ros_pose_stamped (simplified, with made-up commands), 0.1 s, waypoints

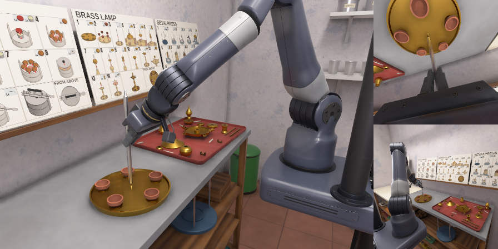R 478 349 164, 67 1 -74, 0 100 1, 12. Base. Camera 1 829 427, 49 -81 -31, -85 -52 0
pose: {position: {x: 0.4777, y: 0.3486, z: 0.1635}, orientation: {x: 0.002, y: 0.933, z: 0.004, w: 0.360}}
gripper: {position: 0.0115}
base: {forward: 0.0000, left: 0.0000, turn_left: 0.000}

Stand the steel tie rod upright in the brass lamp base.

pose: {position: {x: 0.4778, y: 0.3483, z: 0.1587}, orientation: {x: 0.005, y: 0.933, z: 0.005, w: 0.359}}
gripper: {position: 0.0000}
base: {forward: 0.0001, left: -0.0009, turn_left: 0.001}
